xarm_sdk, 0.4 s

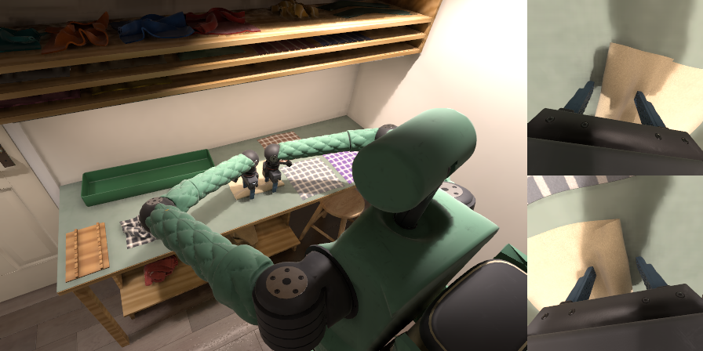R 774 -190 18, 2 0 -100, -100 9 -2, 72. L 789 -70 18, 2 0 -100, 100 -9 2, 73. Base. Camera -77 426 1045, 61 -41 -68, -52 -85 4
right.set_servo_cartesian([773.7, -190.2, 18.1, -179.1, 0.2, -95.4])
right.set_gripper_position(558)
left.set_servo_cartesian([789.1, -70.0, 17.5, 178.9, -0.1, 84.7])
left.set_gripper_position(561)
base.move(0.0, 0.0, 0.0)

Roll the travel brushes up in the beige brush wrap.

right.set_servo_cartesian([773.5, -191.0, 15.1, -178.8, 0.3, -95.4])
left.set_servo_cartesian([789.7, -69.9, 14.9, 178.8, -0.1, 84.7])
